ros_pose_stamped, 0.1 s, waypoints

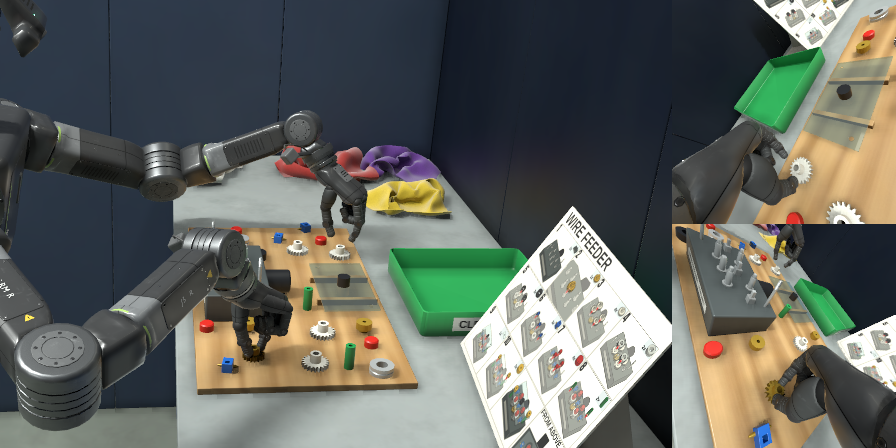R 493 -190 34, 0 0 -100, 80 61 0, 4, tips 15 33 124, 16 60 125, 7 44 68, -9 40 60, -21 40 55. L 703 199 61, 0 0 -100, -84 54 0, 17, tips 15 -24 124, 15 -69 125, 6 -44 74, -10 -40 66, -22 -39 59. Base. Camera 340 -1445 762, 19 91 -38, 98 -18 8
right_pose: {position: {x: 0.4933, y: -0.1898, z: 0.0339}, orientation: {x: 0.444, y: 0.896, z: -0.002, w: 0.000}}
right_gripper: {position: 0.0038}
right_thumb: {thumb_x: 0.0151, thumb_y: 0.0335, thumb_z: 0.1242}
right_index: {index_x: 0.0159, index_y: 0.0603, index_z: 0.1250}
right_middle: {middle_x: 0.0068, middle_y: 0.0442, middle_z: 0.0677}
right_ring: {ring_x: -0.0094, ring_y: 0.0400, ring_z: 0.0601}
right_little: {little_x: -0.0208, little_y: 0.0404, little_z: 0.0545}
left_pose: {position: {x: 0.7033, y: 0.1986, z: 0.0612}, orientation: {x: -0.478, y: 0.878, z: -0.001, w: 0.002}}
left_gripper: {position: 0.0171}
left_thumb: {thumb_x: 0.0151, thumb_y: -0.0242, thumb_z: 0.1243}
left_index: {index_x: 0.0151, index_y: -0.0688, index_z: 0.1255}
left_middle: {middle_x: 0.0063, middle_y: -0.0438, middle_z: 0.0740}
left_ring: {ring_x: -0.0099, ring_y: -0.0401, ring_z: 0.0661}
left_little: {little_x: -0.0217, little_y: -0.0392, little_z: 0.0594}
base: {forward: 0.0000, left: 0.0000, turn_left: 0.000}

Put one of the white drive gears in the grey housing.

right_pose: {position: {x: 0.4932, y: -0.1896, z: 0.0334}, orientation: {x: 0.441, y: 0.898, z: 0.001, w: -0.002}}
right_gripper: {position: 0.0000}
right_thumb: {thumb_x: 0.0163, thumb_y: 0.0468, thumb_z: 0.1202}
right_index: {index_x: 0.0178, index_y: 0.0482, index_z: 0.1210}
right_middle: {middle_x: 0.0068, middle_y: 0.0442, middle_z: 0.0651}
right_ring: {ring_x: -0.0099, ring_y: 0.0405, ring_z: 0.0579}
right_little: {little_x: -0.0209, little_y: 0.0402, little_z: 0.0528}
left_pose: {position: {x: 0.7034, y: 0.1988, z: 0.0615}, orientation: {x: -0.481, y: 0.877, z: -0.002, w: -0.001}}
left_gripper: {position: 0.0172}
left_thumb: {thumb_x: 0.0147, thumb_y: -0.0239, thumb_z: 0.1238}
left_index: {index_x: 0.0144, index_y: -0.0689, index_z: 0.1250}
left_middle: {middle_x: 0.0062, middle_y: -0.0437, middle_z: 0.0741}
left_ring: {ring_x: -0.0100, ring_y: -0.0401, ring_z: 0.0662}
left_little: {little_x: -0.0215, little_y: -0.0392, little_z: 0.0595}
